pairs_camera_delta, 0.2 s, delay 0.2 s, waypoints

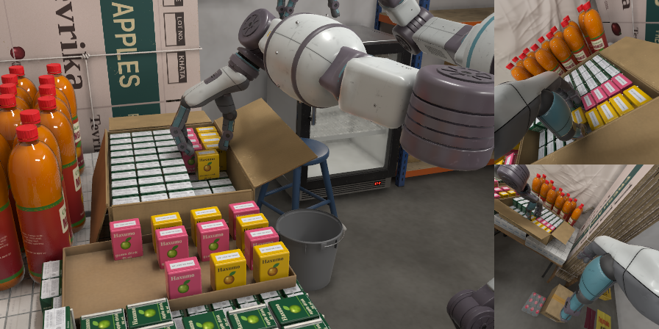R 170 -408 1384, 0 91 41, -96 11 -24, 119, tips 21 -14 152, 30 130 154, 6 130 155. L -87 -45 1080, -3 91 41, 97 -7 23, 52, tips 22 -21 153, 34 -94 154, 9 -94 155. Base. Camera 622, 0 -91 -41

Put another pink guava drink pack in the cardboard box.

R: thumb thumb_x=+0 thumb_y=+0 thumb_z=+0 | L: position x=+0 y=-4 z=-2 grip=-1 thumb thumb_x=+0 thumb_y=+0 thumb_z=+0 index index_x=+0 index_y=+0 index_z=+0 middle middle_x=+0 middle_y=+0 middle_z=+0 | base forward=+0 left=+0 turn_left=+0.0
